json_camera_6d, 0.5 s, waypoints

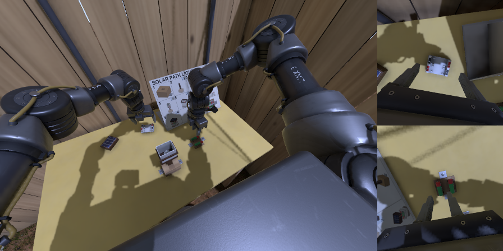R 40 27 672, 0 64 77, 49 67 -56, 34. L -249 -25 721, -3 46 89, 99 -11 9, 96. Base. Camera 623, 0 -64 -77
{"right": {"position": [0.040, 0.027, 0.672], "rotation": [0.874, -0.373, 0.311, 0.485, 0.674, -0.557], "gripper": 0.034}, "left": {"position": [-0.249, -0.025, 0.721], "rotation": [-0.141, -0.880, 0.453, 0.990, -0.111, 0.092], "gripper": 0.096}, "base": [0.000, 0.000, 0.000]}

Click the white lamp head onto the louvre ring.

{"right": {"position": [0.040, 0.028, 0.672], "rotation": [0.874, -0.373, 0.311, 0.485, 0.674, -0.557], "gripper": 0.034}, "left": {"position": [-0.254, 0.012, 0.771], "rotation": [-0.149, -0.880, 0.452, 0.988, -0.117, 0.098], "gripper": 0.096}, "base": [0.000, 0.000, 0.000]}
